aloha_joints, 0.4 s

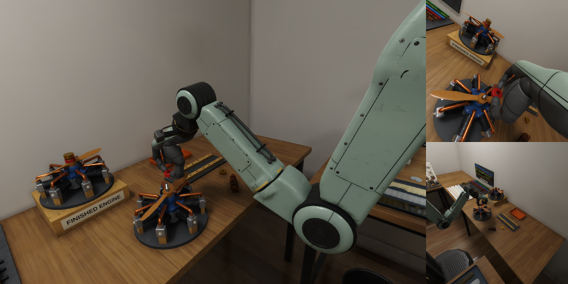R joints -6 8 122 -7 -93 8, 587 45 147, 1 -1 -100, 100 -9 1, 12, tips 23 34 128, 24 78 131, 8 53 76, -13 51 68. Torso joints 648. Base. Camera 109 380 475, 62 -69 -38, -76 -65 -5
[-0.098, 0.146, 2.124, -0.120, -1.626, 0.142, 0.10, 0.023, 0.034, 0.128, 0.024, 0.078, 0.131, 0.008, 0.053, 0.076, -0.013, 0.051, 0.068, 0.648, 0.000, 0.000, 0.000]

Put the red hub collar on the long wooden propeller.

[-0.142, 0.127, 2.108, -0.137, -1.599, 0.179, 0.00, 0.023, 0.038, 0.126, 0.025, 0.072, 0.129, 0.008, 0.053, 0.077, -0.013, 0.051, 0.068, 0.648, 0.000, 0.000, 0.000]
